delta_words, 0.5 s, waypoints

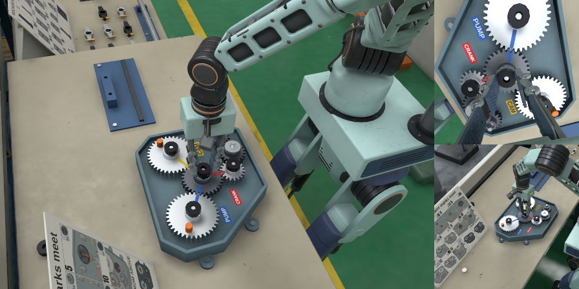R 21 728 572, 0 100 1, -97 0 -26, 31. Base. Camera 828, 5 75 65, 100 -7 0

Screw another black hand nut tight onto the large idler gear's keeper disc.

R up 1 away 1 cw 62 tipleft 1 close 12
